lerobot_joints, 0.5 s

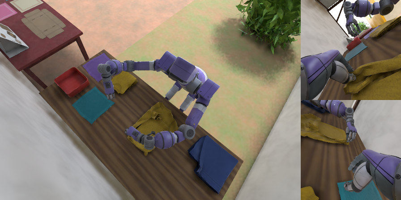R joints 98 55 -20 83 89 -102 -35, 552 -342 133, 0 0 -100, 57 82 0, 37, tips 15 20 124, 21 72 126, 4 72 125, -13 73 122. L joints 108 17 -56 60 106 -61 -57, 656 -56 55, 11 -42 -90, -10 90 -43, 0, tips 17 -41 125, 21 -55 127, 3 -49 126, -13 -47 121. Torso joints 249. Base. Camera 817 210 1196, -36 -26 -89, -67 74 6
{"right_j1.pos": 98.5, "right_j2.pos": 54.8, "right_j3.pos": -20.4, "right_j4.pos": 83.3, "right_j5.pos": 88.9, "right_j6.pos": -102.0, "right_j7.pos": -34.9, "right_grip.pos": 38, "right_thumb_x.pos": 14.6, "right_thumb_y.pos": 20.5, "right_thumb_z.pos": 123.9, "right_index_x.pos": 21.4, "right_index_y.pos": 72.3, "right_index_z.pos": 125.5, "right_middle_x.pos": 4.3, "right_middle_y.pos": 72.5, "right_middle_z.pos": 124.9, "right_ring_x.pos": -13.0, "right_ring_y.pos": 73.5, "right_ring_z.pos": 121.6, "left_j1.pos": 108.0, "left_j2.pos": 16.8, "left_j3.pos": -56.0, "left_j4.pos": 60.5, "left_j5.pos": 106.4, "left_j6.pos": -60.9, "left_j7.pos": -57.1, "left_grip.pos": 0, "left_thumb_x.pos": 16.9, "left_thumb_y.pos": -40.6, "left_thumb_z.pos": 125.0, "left_index_x.pos": 20.7, "left_index_y.pos": -55.1, "left_index_z.pos": 126.8, "left_middle_x.pos": 2.6, "left_middle_y.pos": -49.2, "left_middle_z.pos": 126.0, "left_ring_x.pos": -12.7, "left_ring_y.pos": -46.8, "left_ring_z.pos": 121.2, "t1.pos": 249.2, "forward.pos": 0.0, "left.pos": 0.0, "turn_left.pos": 0.0}

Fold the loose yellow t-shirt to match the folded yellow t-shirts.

{"right_j1.pos": 98.4, "right_j2.pos": 54.8, "right_j3.pos": -20.4, "right_j4.pos": 83.3, "right_j5.pos": 88.9, "right_j6.pos": -102.0, "right_j7.pos": -34.9, "right_grip.pos": 38, "right_thumb_x.pos": 14.1, "right_thumb_y.pos": 20.0, "right_thumb_z.pos": 124.0, "right_index_x.pos": 20.7, "right_index_y.pos": 72.5, "right_index_z.pos": 124.8, "right_middle_x.pos": 4.3, "right_middle_y.pos": 72.5, "right_middle_z.pos": 124.9, "right_ring_x.pos": -13.0, "right_ring_y.pos": 73.5, "right_ring_z.pos": 121.5, "left_j1.pos": 101.4, "left_j2.pos": 19.0, "left_j3.pos": -50.7, "left_j4.pos": 58.9, "left_j5.pos": 112.3, "left_j6.pos": -60.6, "left_j7.pos": -67.2, "left_grip.pos": 0, "left_thumb_x.pos": 19.3, "left_thumb_y.pos": -75.7, "left_thumb_z.pos": 106.5, "left_index_x.pos": 19.2, "left_index_y.pos": -31.1, "left_index_z.pos": 116.3, "left_middle_x.pos": 4.8, "left_middle_y.pos": -37.7, "left_middle_z.pos": 119.5, "left_ring_x.pos": -12.7, "left_ring_y.pos": -47.5, "left_ring_z.pos": 121.1, "t1.pos": 249.6, "forward.pos": 0.1, "left.pos": -0.1, "turn_left.pos": 0.0}
